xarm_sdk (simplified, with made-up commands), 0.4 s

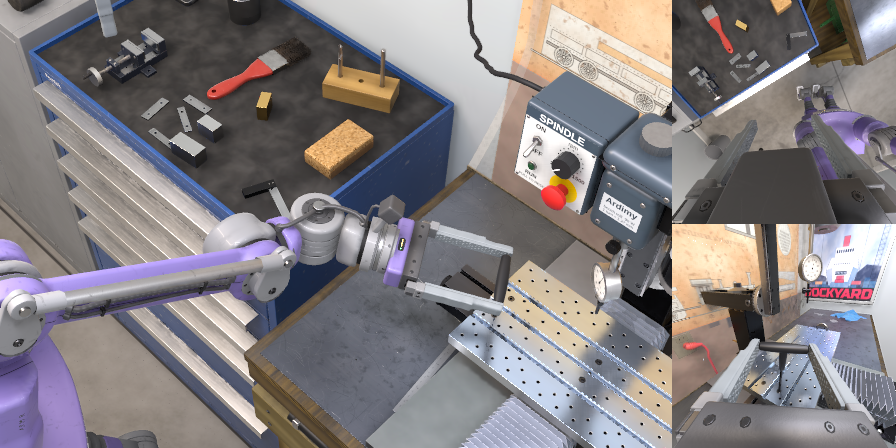R 592 -202 210, 82 -55 -14, -57 -81 -12, 71. L 226 289 377, 0 0 -100, 0 -100 0, 80. Camera 158 -798 1182, 22 60 -77, 94 -35 -1
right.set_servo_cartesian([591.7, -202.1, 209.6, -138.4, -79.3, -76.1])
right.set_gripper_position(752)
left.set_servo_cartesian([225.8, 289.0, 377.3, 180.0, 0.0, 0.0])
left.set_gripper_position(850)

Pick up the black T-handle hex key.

right.set_servo_cartesian([599.2, -192.0, 208.0, -177.9, -81.5, -37.3])
right.set_gripper_position(646)
left.set_servo_cartesian([226.1, 288.3, 377.4, 180.0, 0.0, 0.0])
